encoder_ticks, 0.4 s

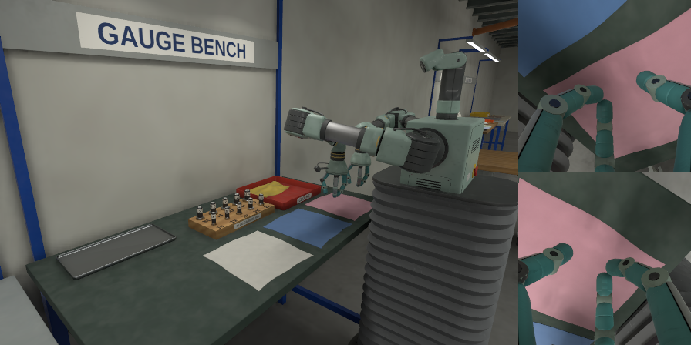R joints 99 45 -104 131 -120 96 60, 378 -184 945, 1 0 -100, -100 6 -1, 28, tips 0 -45 147, 9 5 147, -9 5 147. L joints 102 16 -107 118 -112 86 71, 389 23 945, 1 0 -100, 100 -6 1, 28, tips 0 45 147, 9 -5 147, -9 -5 147. Torso joints 374. Base. Camera -192 1156 1372, 64 -72 -26, -75 -67 0
3171,2556,861,3534,678,3136,2728,28,0,-45,147,9,5,147,-9,5,147,3208,2234,829,3386,774,3028,2854,28,0,45,147,9,-5,147,-9,-5,147,374,0,0,2048

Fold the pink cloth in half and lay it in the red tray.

3169,2557,862,3541,679,3137,2732,27,0,-44,146,8,5,147,-8,5,147,3205,2234,829,3391,774,3028,2858,27,0,45,147,9,-5,147,-8,-5,147,374,0,0,2048
